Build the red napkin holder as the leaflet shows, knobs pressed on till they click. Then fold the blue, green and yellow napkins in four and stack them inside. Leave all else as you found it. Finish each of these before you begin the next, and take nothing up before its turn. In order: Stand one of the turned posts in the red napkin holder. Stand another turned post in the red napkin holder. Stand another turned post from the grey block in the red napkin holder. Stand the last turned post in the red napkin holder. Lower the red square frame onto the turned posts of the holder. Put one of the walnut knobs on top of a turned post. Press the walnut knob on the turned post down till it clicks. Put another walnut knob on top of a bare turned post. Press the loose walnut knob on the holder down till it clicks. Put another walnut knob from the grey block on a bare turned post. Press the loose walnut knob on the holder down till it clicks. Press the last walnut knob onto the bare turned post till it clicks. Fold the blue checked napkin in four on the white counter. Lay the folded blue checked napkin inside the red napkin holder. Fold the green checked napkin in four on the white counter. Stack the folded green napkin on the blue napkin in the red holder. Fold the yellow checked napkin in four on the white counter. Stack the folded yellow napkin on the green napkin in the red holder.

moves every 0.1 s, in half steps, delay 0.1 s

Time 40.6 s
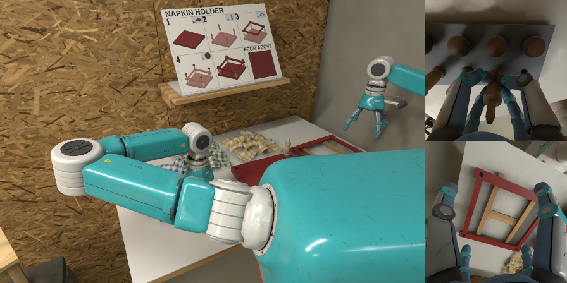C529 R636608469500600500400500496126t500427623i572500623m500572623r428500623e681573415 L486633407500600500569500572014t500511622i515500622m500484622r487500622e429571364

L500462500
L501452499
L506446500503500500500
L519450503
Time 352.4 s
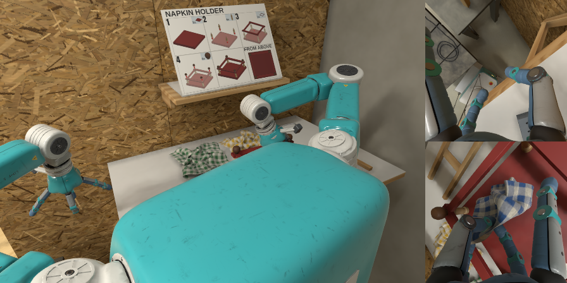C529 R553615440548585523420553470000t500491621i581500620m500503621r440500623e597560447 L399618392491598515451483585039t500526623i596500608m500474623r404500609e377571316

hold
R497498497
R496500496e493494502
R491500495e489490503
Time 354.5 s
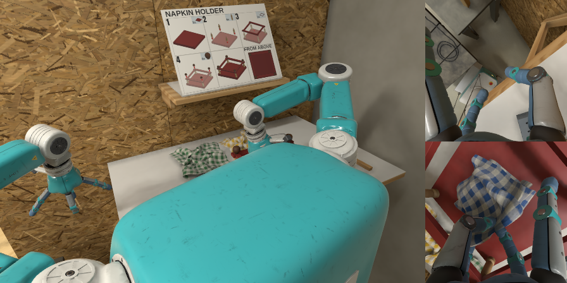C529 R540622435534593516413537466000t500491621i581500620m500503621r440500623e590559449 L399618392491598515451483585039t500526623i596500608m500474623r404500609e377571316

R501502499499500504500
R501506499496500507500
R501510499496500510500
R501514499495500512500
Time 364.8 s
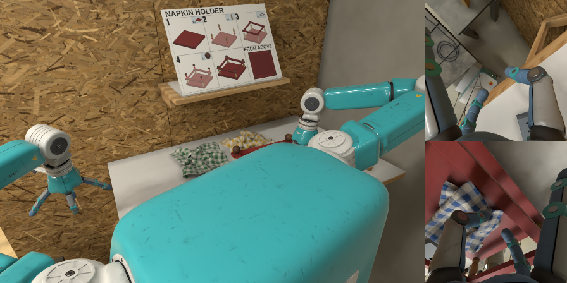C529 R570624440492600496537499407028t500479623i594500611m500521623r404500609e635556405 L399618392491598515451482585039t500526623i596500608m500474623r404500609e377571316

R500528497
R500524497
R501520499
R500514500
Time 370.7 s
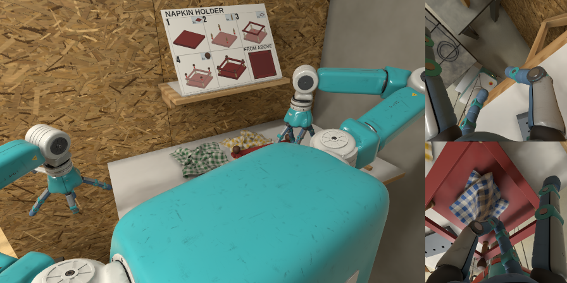C529 R561603438498600504538505408000t500495624i583500619m500504627r425500622e631556412 L399618392491598515451483585039t500526623i596500608m500474623r404500609e377571316

R472428495514498505500
R472426495516498506500
R472426495516498506500
R477424495516498506500t500539459
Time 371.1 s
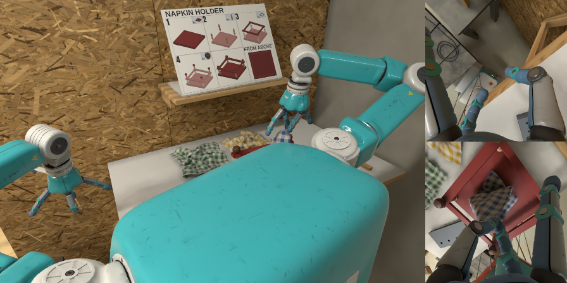C529 R555588438493599516538517409000t500496624i583500619m500504627r425500622e628554416 L399618392491598515451483585039t500526623i596500608m500474623r404500609e377571316

R479424497517498508500
R481422497519498509500
R487422496519498509500
R491422498522498509500
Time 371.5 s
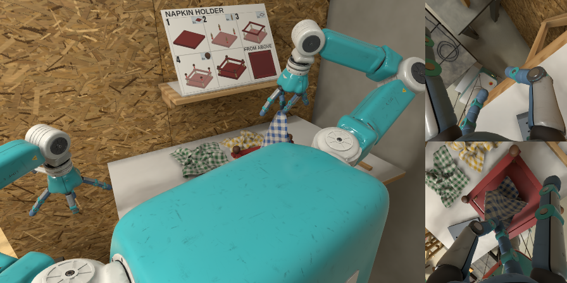C529 R550569437486594530538533414000t500496624i583500619m500504627r425500622e622551423 L399618392491598515451483585039t500526623i596500608m500474623r404500609e377571316

R491420498522498509500
R494420497522498509500
R496420499523500510500e481478509
R496420499523500510500e480476506
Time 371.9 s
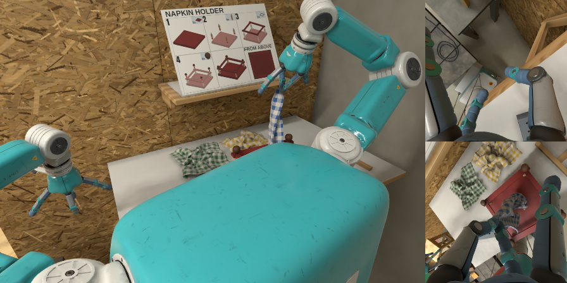C529 R549554437480588543537547420000t500496624i583500619m500504627r425500622e619548425 L399618392491598515451483585039t500526623i596500608m500474623r404500609e377571316

R496418496523498510500e476474508
R494420497523498510500e479472502
R493420499523498510500e486466492
R493424496522500509500e487464488
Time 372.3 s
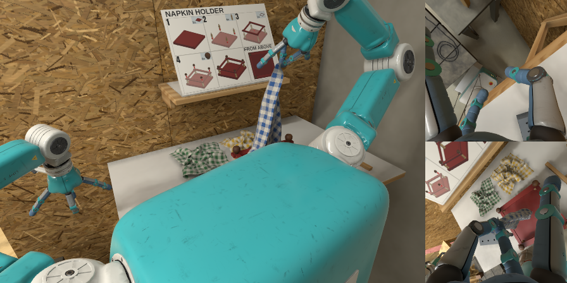C529 R547534437472576558532565431000t500497624i583500619m500504627r425500622e613540426 L399618392491598515451483585039t500526623i596500608m500474623r404500609e377571316

R487430493520500508500e483466489
R476440491517498508500e476468494
R466450487516498506500m500446428
R455464483513500507500
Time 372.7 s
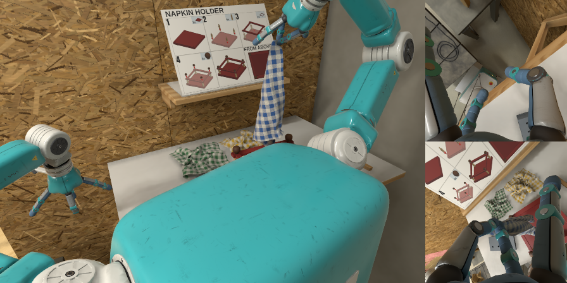C529 R542521436468566568529575440000t500497623i583500619m500504627r425500622e608532425 L399618392491598515451483585039t500526623i596500608m500474623r404500609e377571316

R445474480510500504500
R435484476507500504500
R430490473506500503500
R427492473506500503500
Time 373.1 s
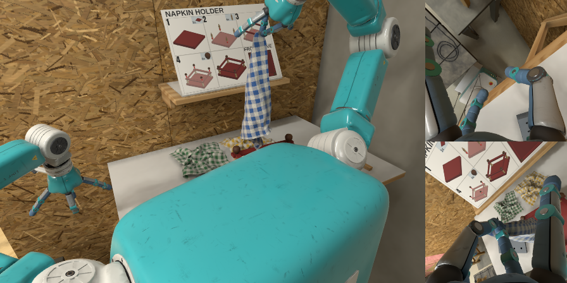C529 R528517431467562571527579445000t500497623i583500619m500504627r425500622e597524425 L399618392491598515451482585039t500526623i596500608m500474623r404500609e377571316

R427494473504498504500e444462492
R425498475504498504500e453462484
R427500476e451464479
R427504482e443472485
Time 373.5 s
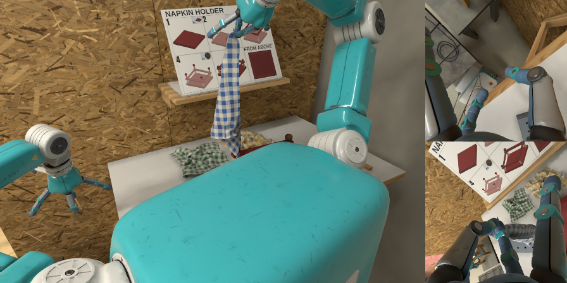C529 R514517426465559573526581447000t500497623i583500619m500504627r425500622e588518424 L399618392491598515451483585039t500526623i596500608m500474623r404500609e377571316

R427508487e440478491
R426514492
R429518494500500500500
R428522496499500499500
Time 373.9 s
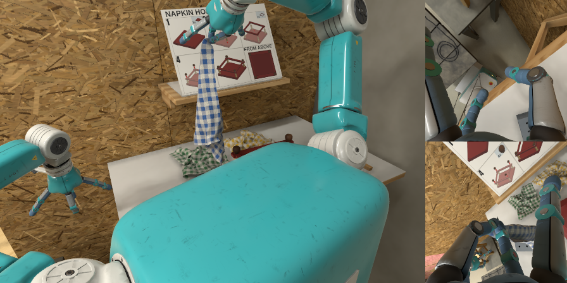C529 R497520424465559573526581447000t500497623i583500619m500504627r425500622e575513421 L399618392491598515451482585039t500526623i596500608m500474623r404500609e377571316

R426524500
R427526503497500500500
R428526502496500499500
R429526500
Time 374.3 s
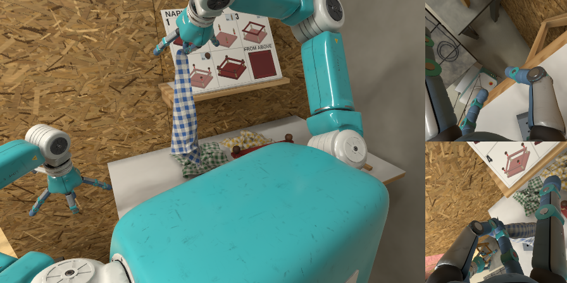C529 R479527425467562571527579445000t500497623i583500619m500504627r425500622e557512421 L399618392491598515451483585039t500526623i596500608m500474623r404500609e377571316

R429524500497498500500e443504491
R434524501497498500500e447506489
R442520501499500499500
R452516499499500499500
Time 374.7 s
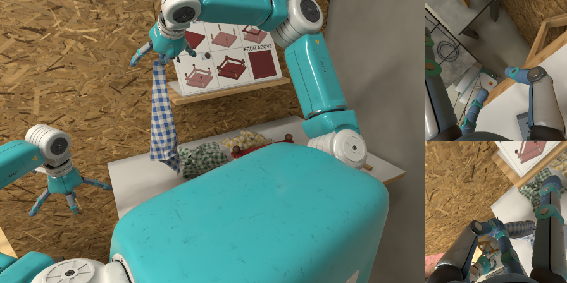C529 R466532425467563570528578443000t500497623i583500619m500504627r425500622e548513420 L399619392491598515451483585039t500526623i596500608m500474623r404500609e377571316

R463512499
R476508500
R486504501
R493500499499500501500
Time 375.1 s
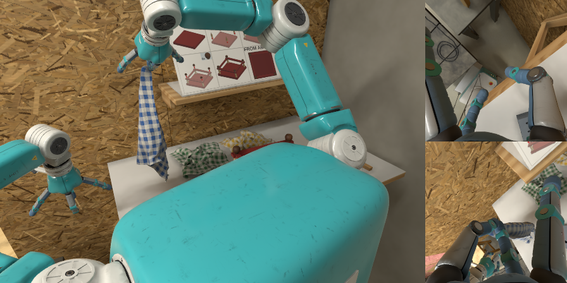C529 R458535425467564570528577443000t500497623i583500619m500504627r425500622e540515418 L399618392491598515451483585039t500526623i596500608m500474623r404500609e377571316

hold
R503496497
hold
hold
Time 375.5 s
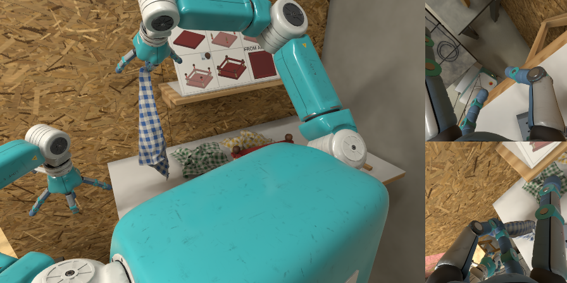C529 R457535425467564569528577442000t500497623i583500619m500504627r425500622e539515418 L399618392491598515451483585039t500526623i596500608m500474623r404500609e377571316

hold
hold
hold
hold
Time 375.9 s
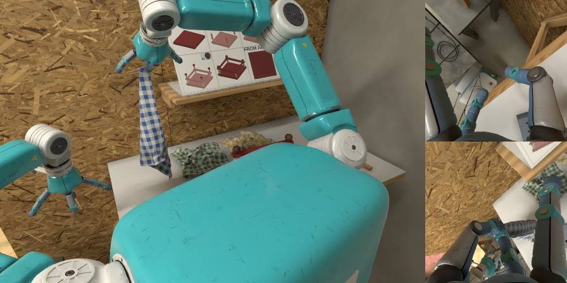C529 R457535425467564569528577442000t500497623i583500619m500504627r425500622e539515418 L399618392492598515451483585039t500526623i596500608m500474623r404500609e377571316

hold
hold
hold
hold
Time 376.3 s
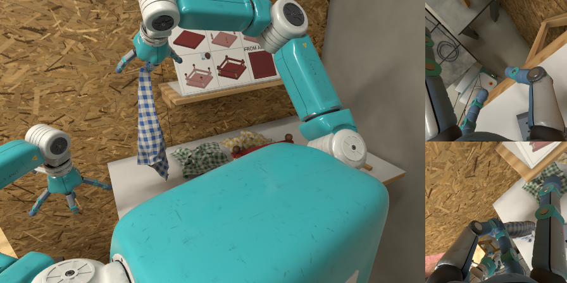C529 R458535425467564569528577442000t500497623i583500619m500504627r425500622e539515418 L399618392492598515451483585039t500526623i596500608m500474623r404500609e377571316

hold
hold
hold
hold
